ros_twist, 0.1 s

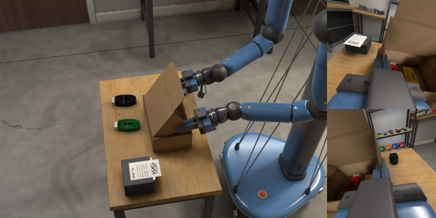R 557 -51 127, 98 7 -20, 7 -100 -1, 6. L 538 171 124, 97 10 -20, 10 -99 1, 6. Base. Camera 687 1154 1351, -6 -66 -75, -99 11 -1

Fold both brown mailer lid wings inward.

right_twist: {linear: {x: -0.008, y: -0.001, z: -0.034}, angular: {x: -0.03, y: -0.29, z: 0.01}}
right_gripper: {position: 0.000}
left_twist: {linear: {x: -0.006, y: -0.013, z: -0.034}, angular: {x: -0.02, y: -0.30, z: -0.01}}
left_gripper: {position: 0.000}
cmd_vel: {linear: {x: 0.000, y: 0.000}, angular: {z: 0.00}}
